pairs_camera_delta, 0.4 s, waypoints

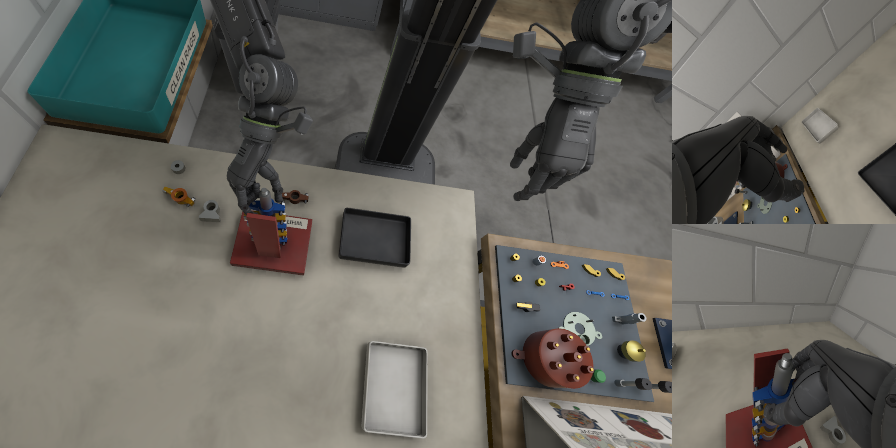R -124 -32 604, 24 69 68, -74 58 -33, 25, tips 12 13 105, 12 65 105, 5 36 61, -8 34 53, -18 33 48. L 254 -64 481, -11 39 91, 11 -91 40, 26, tips 12 -13 105, 13 -65 105, 5 -37 62, -9 -34 56, -18 -33 50. Base. Camera 748, 11 -39 -91

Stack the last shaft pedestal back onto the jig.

R: position x=-5 y=-10 z=-7 grip=-1 thumb thumb_x=+0 thumb_y=-1 thumb_z=+0 index index_x=+0 index_y=+0 index_z=+0 middle middle_x=+0 middle_y=+0 middle_z=+1 ring ring_x=+0 ring_y=+0 ring_z=+3 little little_x=+1 little_y=+0 little_z=+2 | L: position x=+0 y=+0 z=+0 rotation rx=+0.1 ry=+0.0 rz=+0.0 thumb thumb_x=+0 thumb_y=+0 thumb_z=+0 index index_x=+0 index_y=+0 index_z=+0 middle middle_x=+0 middle_y=+0 middle_z=-1 ring ring_x=+0 ring_y=+0 ring_z=-1 little little_x=+0 little_y=+0 little_z=+0 | base forward=+0 left=+0 turn_left=+0.0
